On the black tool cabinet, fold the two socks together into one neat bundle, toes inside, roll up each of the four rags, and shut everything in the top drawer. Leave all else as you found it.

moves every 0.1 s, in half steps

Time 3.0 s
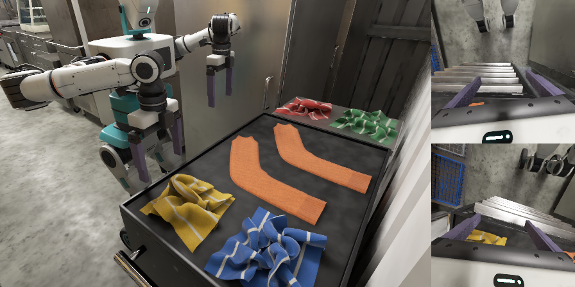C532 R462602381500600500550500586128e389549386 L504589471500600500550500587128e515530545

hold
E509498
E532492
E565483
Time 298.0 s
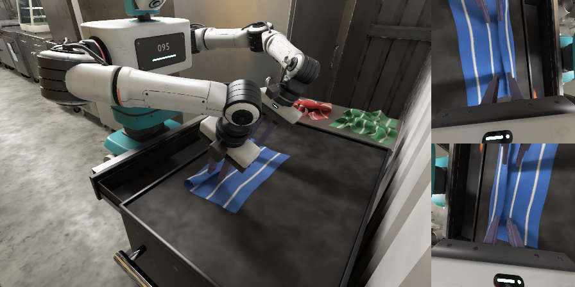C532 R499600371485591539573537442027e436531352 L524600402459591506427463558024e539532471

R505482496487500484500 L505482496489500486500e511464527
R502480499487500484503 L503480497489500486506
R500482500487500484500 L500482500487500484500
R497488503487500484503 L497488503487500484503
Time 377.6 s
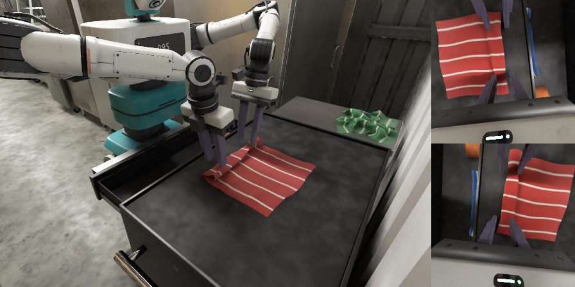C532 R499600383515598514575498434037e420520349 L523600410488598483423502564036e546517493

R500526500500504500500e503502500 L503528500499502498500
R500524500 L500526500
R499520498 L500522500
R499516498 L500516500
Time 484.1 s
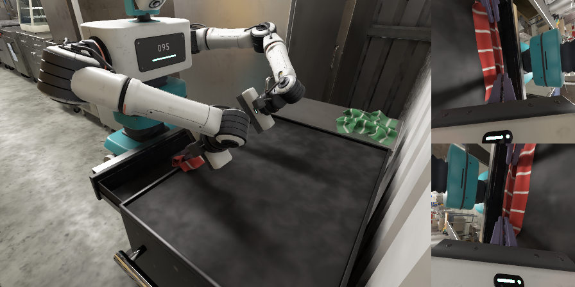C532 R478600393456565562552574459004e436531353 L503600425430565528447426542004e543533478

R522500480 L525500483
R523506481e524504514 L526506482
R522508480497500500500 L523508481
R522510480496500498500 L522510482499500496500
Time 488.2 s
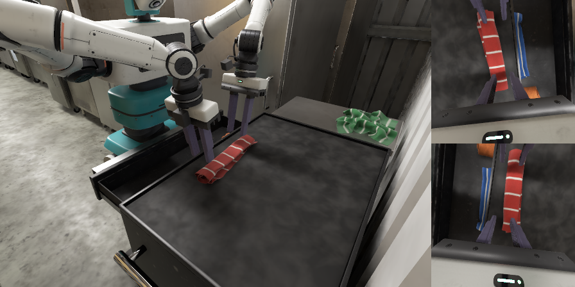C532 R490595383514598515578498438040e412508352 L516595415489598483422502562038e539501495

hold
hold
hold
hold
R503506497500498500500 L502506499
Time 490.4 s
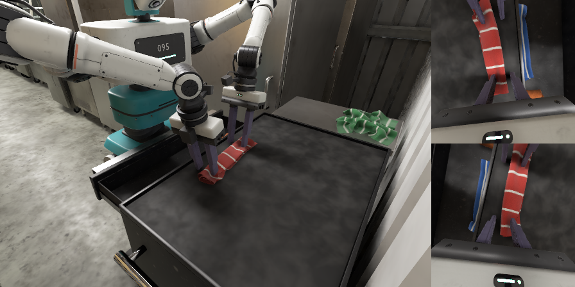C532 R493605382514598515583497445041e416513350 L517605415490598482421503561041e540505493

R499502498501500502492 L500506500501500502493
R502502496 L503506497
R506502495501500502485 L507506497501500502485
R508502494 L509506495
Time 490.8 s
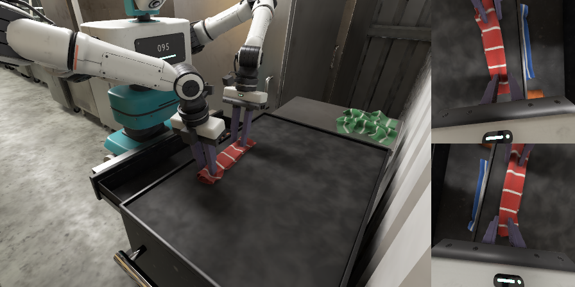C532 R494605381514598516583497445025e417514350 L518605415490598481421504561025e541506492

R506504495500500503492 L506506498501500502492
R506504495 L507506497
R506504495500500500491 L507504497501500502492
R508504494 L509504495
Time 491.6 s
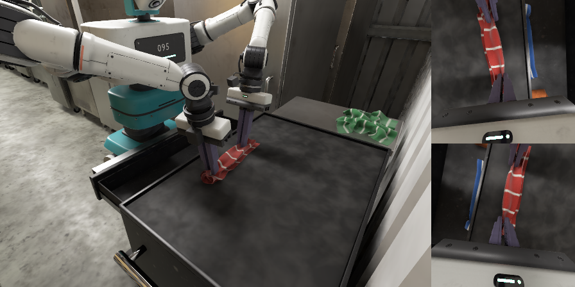C532 R497605380514598516584497445008e419514350 L520605413489598482421503561004e541507491

L503506500
hold
R499506496
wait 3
R491502505500506503500 L500498503
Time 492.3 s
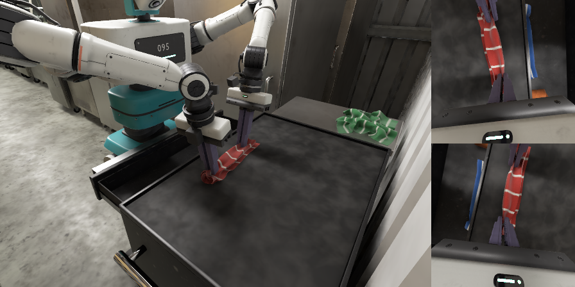C532 R497604380514598516583497445007e419515350 L520605413489598482421503561004e541507491

R483496511499512506500 L494490505501502502500
R474488518501512507500 L486482511503502503500
R468482523502512506500 L478476518504502505500
R466480528 L473474521
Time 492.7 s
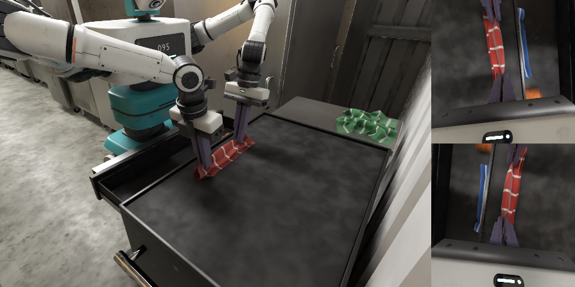C532 R491601384512598516578501438006e416512351 L516601415487598484422500562004e541506493

R467480526501502502500 L470476524501500502500
R473482521 L472482523
R480486516501500502500 L478490518501500502500
R489494509 L488496510
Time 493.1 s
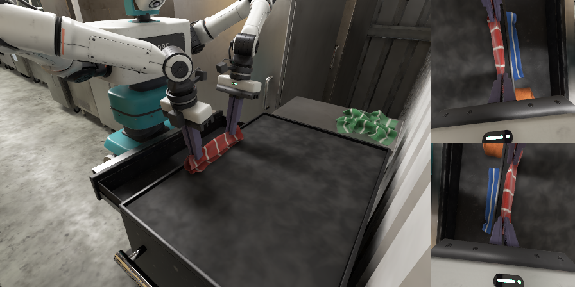C532 R485598388511598516578501438006e411510351 L511597420486598484422499562004e540502497

R497498503501500502500
hold
hold
R488496510 L486496508501500502500
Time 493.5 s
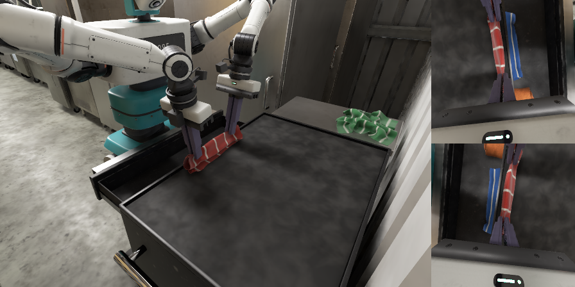C532 R485598389511598517578502437006e411510351 L510597420486598485421498562004e540502497

R474492518501500502500e484488503 L472492520
R460492527 L460492527501500502500
R451498532501500502500 L451498532
R447512530503500503500 L447512530503500503500e486484496
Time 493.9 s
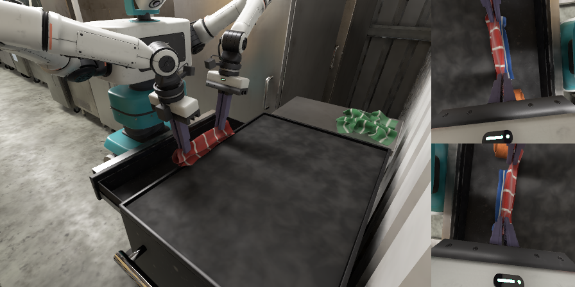C532 R476597395510598518578503438006e406508351 L501596426485598485422497562004e539499498

R447526527504500505500 L448526524
R455540518e483528488 L455540518503500503500
R465550510503500503500e489540483 L466548512503500503500
R472556507e493550482 L472558507503500503500
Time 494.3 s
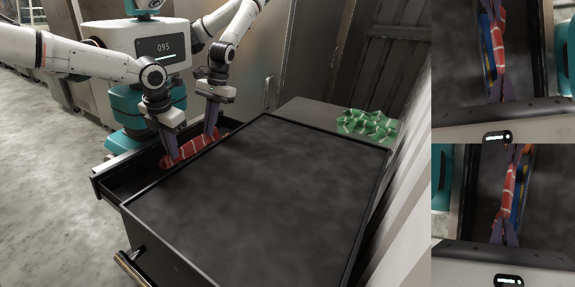C532 R467605398508598519578506438006e401514348 L492604430483598487421495562004e537498493

R475562504501500502500e496550485 L475562504
R475562504e496546488 L477562506501500502500
R473558508e494548489 L476560509
R473554514e495550491 L473556514
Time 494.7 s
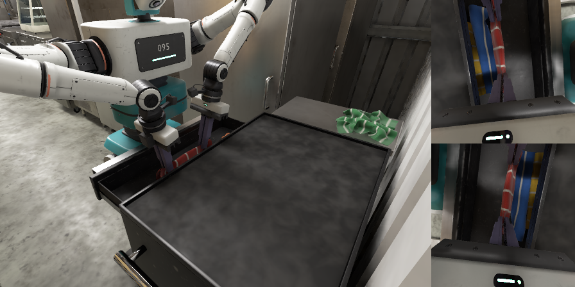C532 R461620400507598520578507438006e400524345 L486620431482598488422493562004e534502483

R469552519e491552492 L469552522
R466548525e493544495 L467546526e473508457
R464542529e495540497 L466542528e489524468
R473532521e495534497 L473532521e505530481
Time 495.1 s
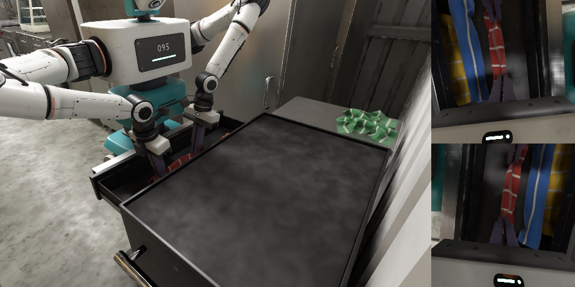C532 R453630405507598520578507438006e399534344 L479630437482598488422493562004e530505474

R486520511e494526499 L486520511e511526491
R493512503 L495510504
hold
L500500500
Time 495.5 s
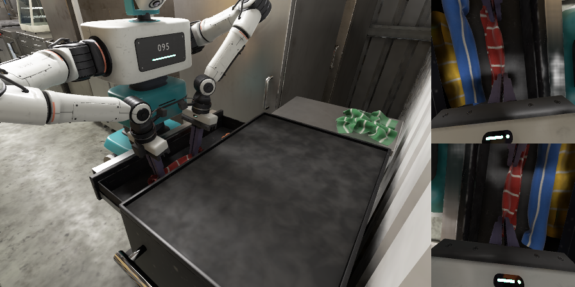C532 R452631407508598520578507438007e397538344 L478631438482598488422493562004e532509472

R499506496500500503500
hold
R499508498
hold
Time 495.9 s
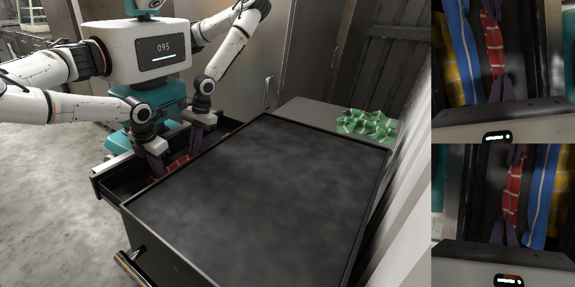C532 R453631407507598520578507438007e398538344 L478631438482598488421493562004e531509472

hold
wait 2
R501506494 L502500499
R504504492 L506500495
R505502491498500501500 L509500492499500498500
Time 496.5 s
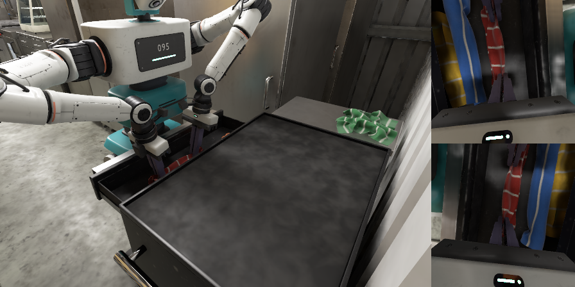C532 R453630406507598520578507438006e398537344 L478631437482598488422493562004e532509473

R507500489497500500500 L509502492
R508500488 L509500492499500498500
R511502488499500498500 L509500492499500498500
R510502490497500497500 L509500492497500497500
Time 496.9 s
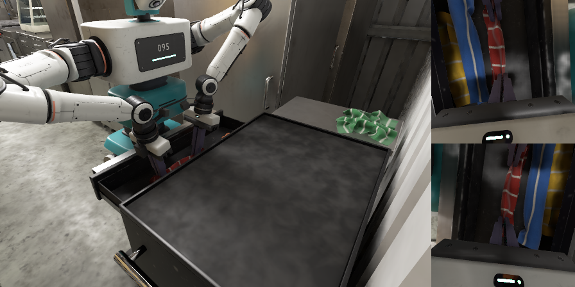C532 R455630404508598519578506438006e398537344 L480631435483598486421495562004e532508473

R510502490 L509502492e505506503
R510502490496500498500 L509502492499500496500e509508505
R511504488 L511500491e508508504
R511502488497500497500 L509500492499500498500e507504505
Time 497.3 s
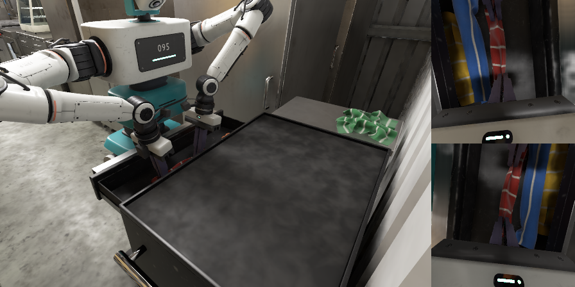C532 R457630403510598518578503438006e398537344 L483631434485598485421497562004e533510474

R511502488 L509500492499500498500e507506505
R510502490496500498500 L509500492497500497500e507506505
R510502490 L509500492e505506503
R510502490499500498500 L511502494499500498500e505506503
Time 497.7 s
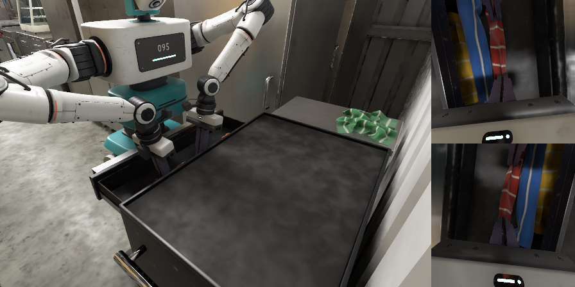C532 R459630401512598516578501438006e399537344 L484631432487598484421499562004e535511475

R511502488497500497500 L511502491497500497500e505504503
R511502488 L511500491e507508505
R511502488497500497500 L509500492497500497500e507508505
R511500488 L509500492e505506503
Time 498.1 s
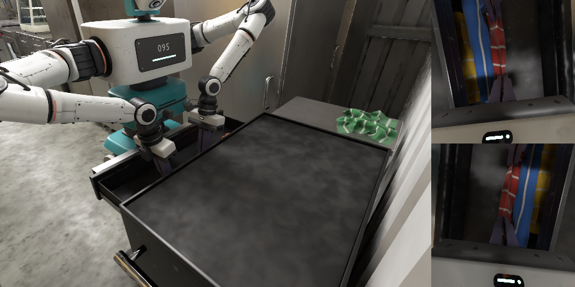C532 R461630399514598515578499438006e399537344 L487631431489598482422502562004e536512476

R510500490496500498500 L509500492500500497500e505506503
R511502488 L512500493500500497500
R511502491497500497500 L511502494497500497500
R511500491 L511500491
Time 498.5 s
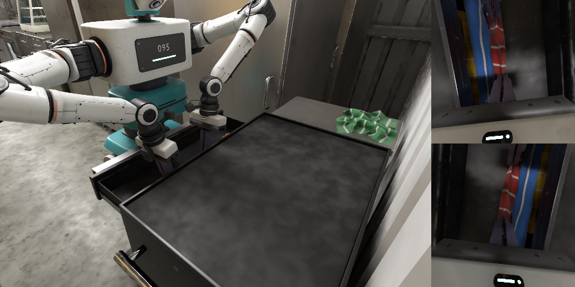C532 R463630398515598513578496438006e399537344 L489631429490598481422504562004e537513477

R510500490497500497500 L509500492499500498500
R511502488 L511500491497500497500
R511502488496502498500 L511500491
R510500490 L509500492497500497500e505508503
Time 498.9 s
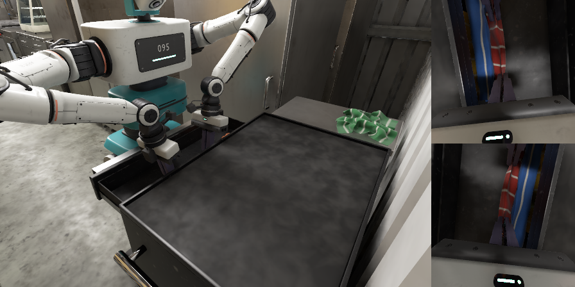C532 R465630396517598512578494437006e400537344 L491631427492598480422506562004e537513477

R509500492497500497500 L511500494e505510503
R511502491 L511500494500500497500e504506502
R508502491499500498500 L509500492499500496500e508508504
R508500491497500497500 L509500492497500497500
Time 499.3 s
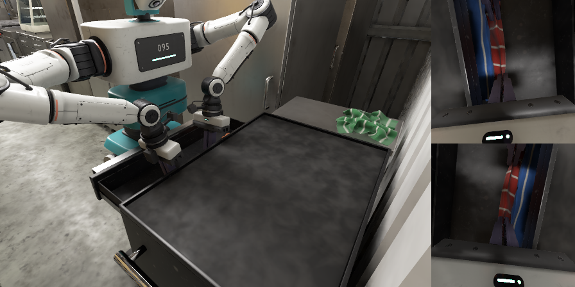C532 R468630394519598511578492438006e400536344 L493631426494597479422509562004e539515478

R510500490 L509500492
R509502492497500500500 L509500492499500498500
hold
hold
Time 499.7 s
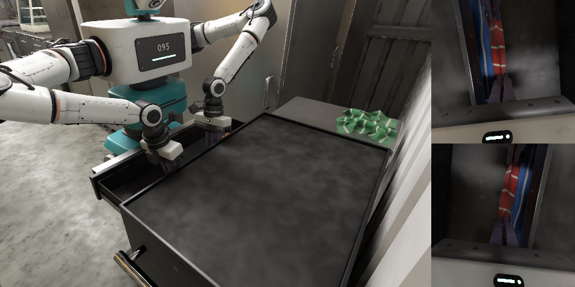C532 R469630393519598509578491438006e401536344 L494631424495597478422510562004e539516478

hold
R496500501500500500510 L497500503500500500505
R493500503500500500516 L494500505500500500518
R491502508501500502500 L491500508501500502500
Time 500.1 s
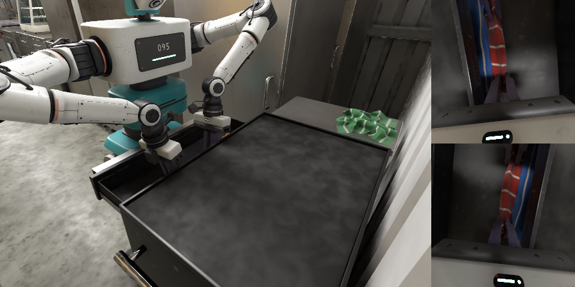C532 R468630393519598510578491438020e400536344 L494631425495597478422510562022e539516478

R489502509501500502526 L489500509503500503522
R489500509501500502500 L489500509
R489498509503500503508 L489498509501500502508
R492494509 L489494509503500503500
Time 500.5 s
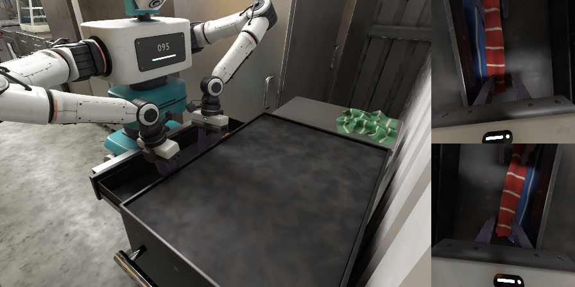C532 R466630395518598511578493438044e399537344 L491630427493598479422508562044e539516479

R493488508503500503500 L492488506
R493470508503500503500 L494468505503500503500
R494452505503500503500 L494448505503500503500
R495440504503500503500e484468503 L494434505503500503500
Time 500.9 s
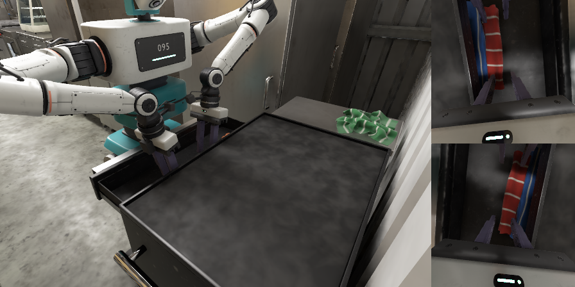C532 R464622397515598513578496437044e398534344 L490622428491598481422505562044e539511482

R498432501504500505500e485464504 L497428503504500505500
R506418498e487462506 L505420496504500505500
R511412494503500503500e491462508 L509414492504500502500
R512422490503500503500 L512420490504500502500
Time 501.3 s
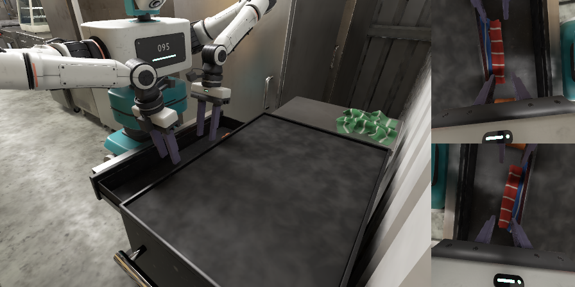C532 R466604396514598515578499437044e394526345 L491604427489598483422502562044e539504491

R513440487503500503500 L518436491503500500500
R509458480500500503500 L539450497502500496500
R503470469 L559460506502500493500
R497476461497500500500 L580466513502500490500
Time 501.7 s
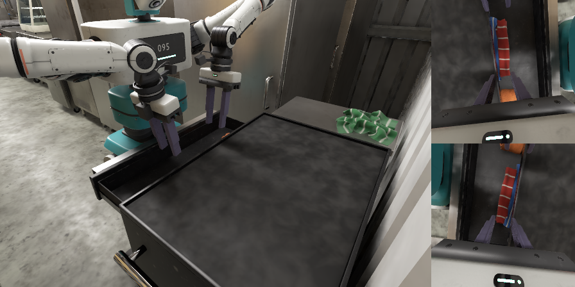C532 R467594390512598515578500437044e393523346 L501593428492598484422503562044e540501499

R494480454494500499500 L595472519502498490500
R493484449 L603478523502498490500e511502555
R493486449496500501500 L606482523502500490500e507504551
R492490452 L600486519502500490500
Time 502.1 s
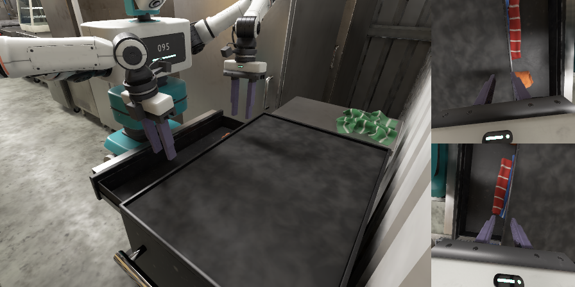C532 R465591380512599512578498437044e386524347 L524588433498599486422508562044e543502512

R495492455497500503500 L593492517501500489500
R496492457497500503500 L591496517500500490500
R495492458495500504500 L591496517498498491500
R493494457 L591496517498498491500
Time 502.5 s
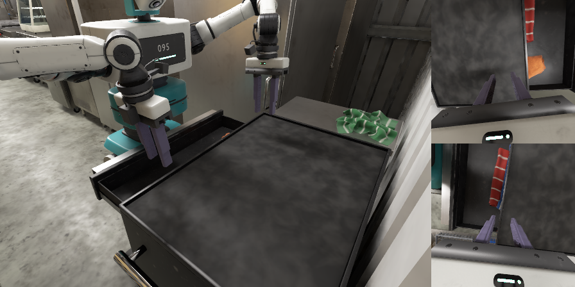C532 R464589370510599510578498438044e384525347 L544587437505599485422513561044e545506520

R493494457497500503500e493496503 L591496514498500491500e503508523
R493496457495500504500 L590496513498500491500
R495496458495500504500 L591496514498498491500
R495496458 L592498516498498491500
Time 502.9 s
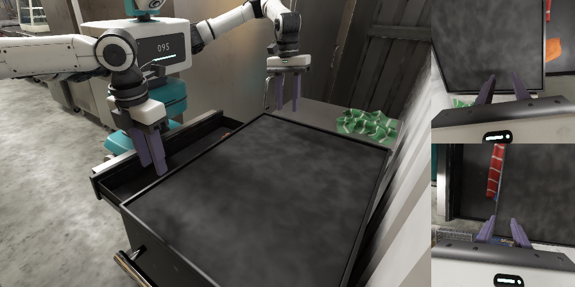C532 R463588361508599507578498438044e383525347 L564586440510598484423518561044e546509524

R495496458497502503500 L590498513498500491500
R494498461497502505500 L590498513500500490500
R496498463497500505500 L591498511498498491500
R497498464 L592502509497498490500
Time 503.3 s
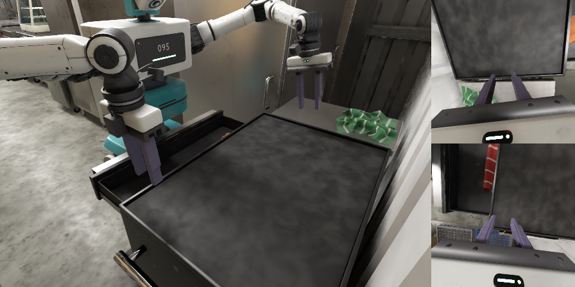C532 R462587352506600506578499437044e383525347 L584586443516597482424524560044e547512525

R496498467497500503500 L590502507496500488500e505510493
R495498468 L589504505496500488500e506510488
R497498467 L591506504494498489500e507516487
R498498468496500501500 L592510506494498489500e509520482
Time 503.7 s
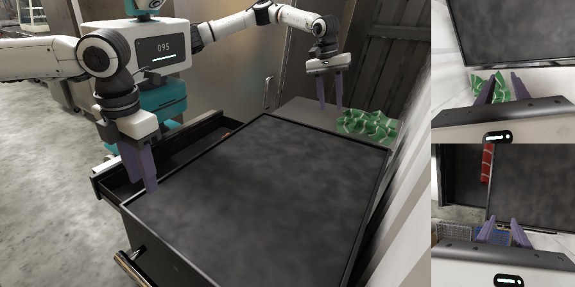C532 R461587345505600504578499437044e383525347 L604587444524595479425532559044e549516523

R497500471 L588510504496500488500
R500500477498500501500 L572510504497500490500
R499500483 L554506500497498493500
R498498491498500501500 L530502499
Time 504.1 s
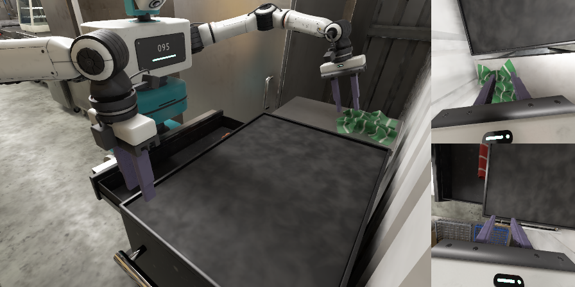C532 R461587340504600503578499437044e384525347 L619589445529593477427537557044e550520518

hold
R500500500 L500500500
hold
hold
hold
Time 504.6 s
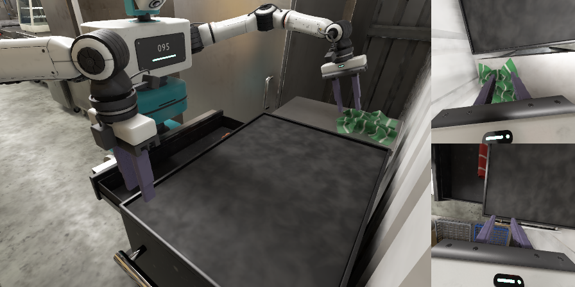C532 R461587340504600502578499437044e384525347 L619589445529593477427538557044e550520518

L503508497
L509516495500500500495
L514526492
L518530491500500500492
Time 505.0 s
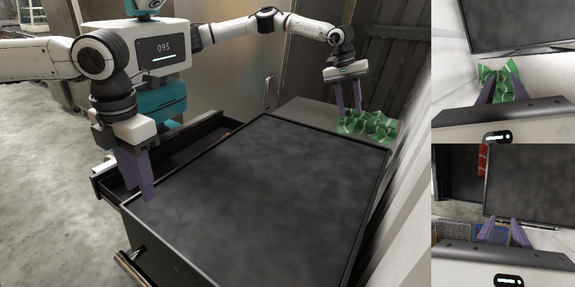C532 R461587340504600502578499437044e384525347 L621593444529593477427537557036e551522516

L517534492
L514534492
L513536494
L511536494
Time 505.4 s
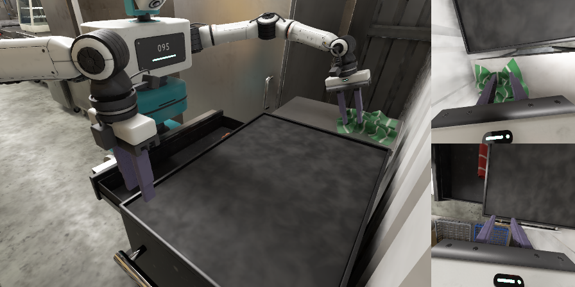C532 R461587340504600502578499437044e384525347 L624601442529593477427537557036e552527511

L507530497
L506522498500500500497
hold
L500502500500500500497
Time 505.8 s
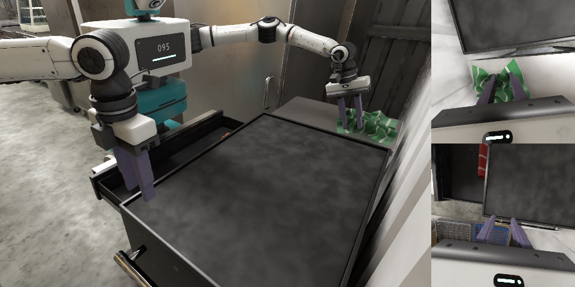C532 R461587340504600502578499437044e384525347 L625605442529593477427537558035e552530509

L500500500
hold
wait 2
L500500500500500500492
L502502499500500500483
